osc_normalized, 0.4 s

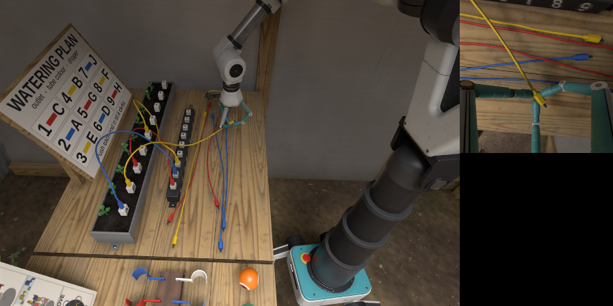R 376 -462 14, 0 0 -100, -54 -84 0, 12, tips 0 -12 166, 12 7 167, -10 5 166. Base. Camera 473 331 786, -8 -65 -76, -99 11 1

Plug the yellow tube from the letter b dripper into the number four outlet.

[0.000, 0.000, 0.000, 0.000, 0.000, 0.000, 1.00, 0.000, 0.000, 0.000, 0.000, 0.000, 0.000, 0.000, 0.000, 0.000, 0.000, 0.000, 0.000]
